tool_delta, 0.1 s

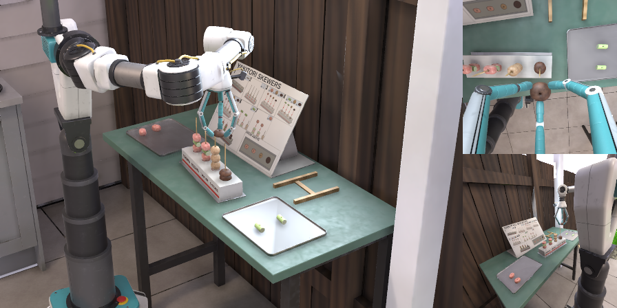R -48 930 2011, -1 100 0, -6 0 -100, 34, tips 0 -22 199, 20 12 199, -21 13 199. Base. Camera 1156, -1 45 89, 100 1 0

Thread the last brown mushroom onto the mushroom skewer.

R510494509500500500485t500506499i492496498m508495498 B500500500
